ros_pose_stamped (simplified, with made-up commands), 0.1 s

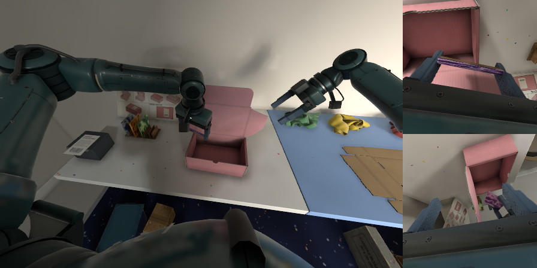R 586 -163 223, -6 61 -79, -100 -3 5, 108. L 480 131 159, 23 7 -97, 25 96 13, 89. Base. Head 13 42. Camera 111 19 494, 72 17 -67, 23 -97 0
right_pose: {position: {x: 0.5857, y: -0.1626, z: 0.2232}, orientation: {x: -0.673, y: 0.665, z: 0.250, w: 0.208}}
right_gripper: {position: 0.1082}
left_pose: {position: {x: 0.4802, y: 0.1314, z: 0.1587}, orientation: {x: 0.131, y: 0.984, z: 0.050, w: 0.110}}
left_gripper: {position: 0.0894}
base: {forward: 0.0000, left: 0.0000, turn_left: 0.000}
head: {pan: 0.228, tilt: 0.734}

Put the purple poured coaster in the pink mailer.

right_pose: {position: {x: 0.5856, y: -0.1626, z: 0.2233}, orientation: {x: -0.673, y: 0.665, z: 0.250, w: 0.209}}
left_pose: {position: {x: 0.4830, y: 0.0941, z: 0.1495}, orientation: {x: 0.058, y: 0.987, z: 0.027, w: 0.151}}
left_gripper: {position: 0.0796}
base: {forward: -0.0001, left: 0.0000, turn_left: 0.000}
